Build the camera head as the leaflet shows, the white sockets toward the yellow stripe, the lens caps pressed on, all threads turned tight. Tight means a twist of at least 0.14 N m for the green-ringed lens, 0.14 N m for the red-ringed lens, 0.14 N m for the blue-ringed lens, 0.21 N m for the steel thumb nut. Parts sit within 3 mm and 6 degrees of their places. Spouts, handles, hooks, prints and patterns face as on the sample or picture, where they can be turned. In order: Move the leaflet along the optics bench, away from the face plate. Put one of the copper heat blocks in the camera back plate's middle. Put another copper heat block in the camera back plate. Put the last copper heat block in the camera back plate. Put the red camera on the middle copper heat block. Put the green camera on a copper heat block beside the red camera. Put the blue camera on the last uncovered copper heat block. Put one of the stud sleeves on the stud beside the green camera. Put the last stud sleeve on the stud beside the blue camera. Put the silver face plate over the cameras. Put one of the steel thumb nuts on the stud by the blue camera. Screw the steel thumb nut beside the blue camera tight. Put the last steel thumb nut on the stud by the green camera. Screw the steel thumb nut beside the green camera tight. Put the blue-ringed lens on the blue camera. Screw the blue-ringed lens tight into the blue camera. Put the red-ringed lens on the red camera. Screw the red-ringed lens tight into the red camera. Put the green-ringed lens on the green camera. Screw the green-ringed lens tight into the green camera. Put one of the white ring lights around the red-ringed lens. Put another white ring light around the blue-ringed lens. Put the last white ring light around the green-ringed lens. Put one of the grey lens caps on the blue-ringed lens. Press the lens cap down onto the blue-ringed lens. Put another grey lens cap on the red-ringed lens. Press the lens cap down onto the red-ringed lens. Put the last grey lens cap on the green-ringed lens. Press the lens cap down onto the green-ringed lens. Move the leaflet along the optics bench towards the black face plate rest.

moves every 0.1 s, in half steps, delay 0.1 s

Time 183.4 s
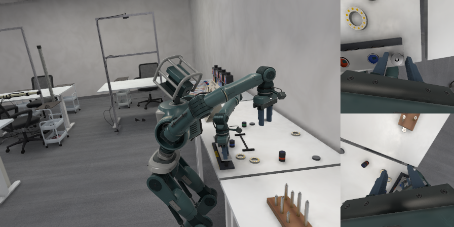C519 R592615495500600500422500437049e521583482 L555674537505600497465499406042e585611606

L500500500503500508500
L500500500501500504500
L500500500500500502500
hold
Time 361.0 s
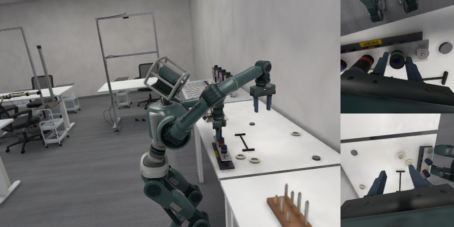C519 R602615536500600500402500480055e537578501 L557673592500600499521501598042e557629667

L500500500502392500500
L500500500500392500500
L500500500500392500500
L500500500500390500500
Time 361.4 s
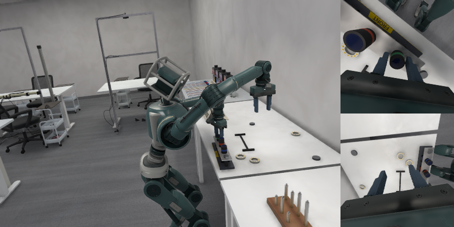C519 R602615536500600500402500480055e537578501 L557673592500600499451501587042e557627667

L500500500500390500500
L500500500500392502500
L500500500500392502500
L500500500502392500500
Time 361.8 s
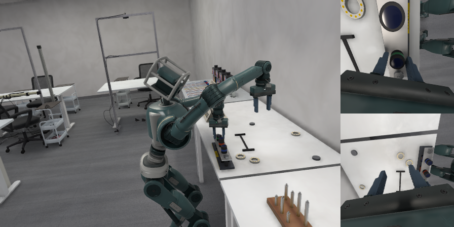C519 R602615536500600500402500480055e537578501 L557673592499600499403500522042e557625668

L500500500502392500500e498480500
L500500500500392502500
L500500500500392502500
L500498500502392500500
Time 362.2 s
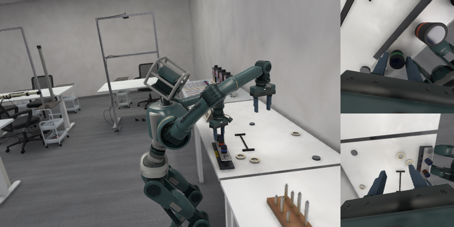C519 R602615536500600500402500480055e537578501 L557673592499600499424499435042e557621668

L500498500502392500500
L500500500500392500500
L500500500500392500500
L500500500502392500500
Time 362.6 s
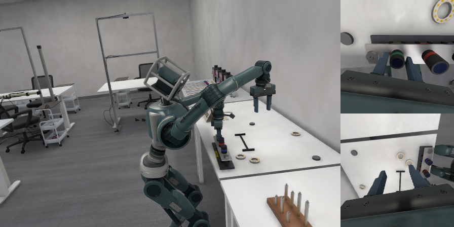C519 R602615536500600500402500480055e537578501 L557673592500600499486499401042e556619668

L500500500502390502500
L500500500500390502500
L500500502500398500500
L500500500500426500500
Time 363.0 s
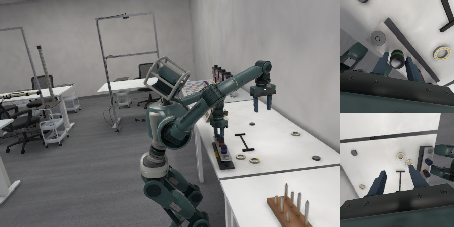C519 R602615536500600500402500480055e537578501 L557673592500600499570500429042e556616668

L500500500500458500486
hold
L500500500500506500500
L500500500500548500500
